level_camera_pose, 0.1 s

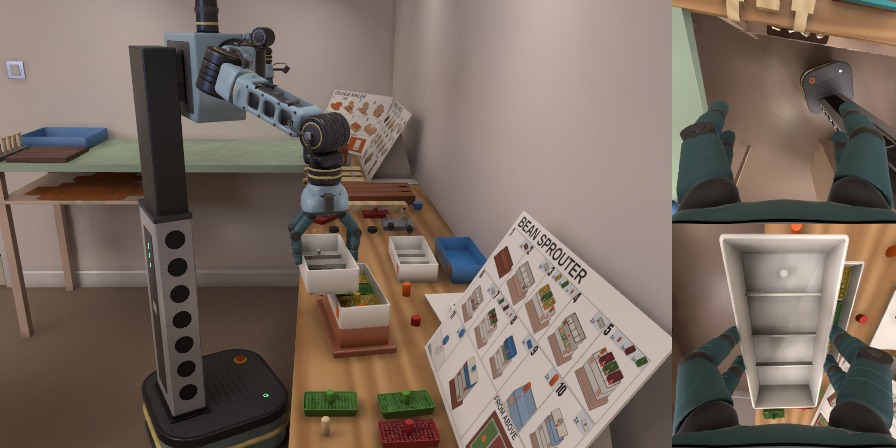R -17 385 960, 0 100 0, 98 0 18, 84, tips 19 -49 131, 19 51 131, -19 51 131, -19 -49 131. L -252 240 2048, 0 100 1, 16 0 -99, 112, tips 19 66 131, 19 -66 131, -19 -66 131, -19 66 131. Base. Camera 543, 0 32 95, 100 -1 0
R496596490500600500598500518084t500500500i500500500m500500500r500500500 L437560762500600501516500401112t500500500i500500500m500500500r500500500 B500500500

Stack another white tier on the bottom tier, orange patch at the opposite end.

R505597491500600500598500518069t500519500i500471499m500472499r500527499 L437560762500600500516500401112
